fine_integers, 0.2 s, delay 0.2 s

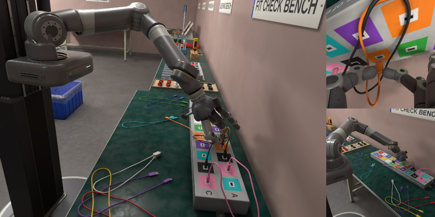R 742 25 835, 61 -11 -79, 27 96 8, 10, tips 0 -20 159, 30 107 171, 0 14 161, -30 94 177. Base. Camera 689 -799 1280, -20 90 -39, 97 24 6
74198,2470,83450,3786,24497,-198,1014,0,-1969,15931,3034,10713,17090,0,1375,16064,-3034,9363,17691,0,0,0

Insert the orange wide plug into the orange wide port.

74137,2499,82952,3780,24485,-218,0,0,-977,15330,3034,10737,17080,0,-40,15299,-3034,9353,17699,-3,0,2
